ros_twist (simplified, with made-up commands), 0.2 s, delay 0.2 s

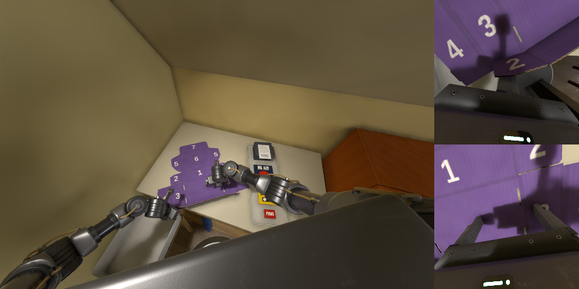R 494 -104 16, 21 1 -98, 4 -100 0, 109. L 381 153 26, 14 -20 -97, -67 -74 5, 0. Base. Camera 120 -17 875, 61 -15 -78, -24 -97 0

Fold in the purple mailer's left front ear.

right_twist: {linear: {x: 0.000, y: 0.000, z: 0.000}, angular: {x: 0.00, y: 0.00, z: 0.00}}
right_gripper: {position: 0.110}
left_twist: {linear: {x: 0.107, y: -0.121, z: 0.000}, angular: {x: -0.06, y: 0.38, z: 1.03}}
left_gripper: {position: 0.000}
cmd_vel: {linear: {x: 0.000, y: 0.000}, angular: {z: 0.00}}
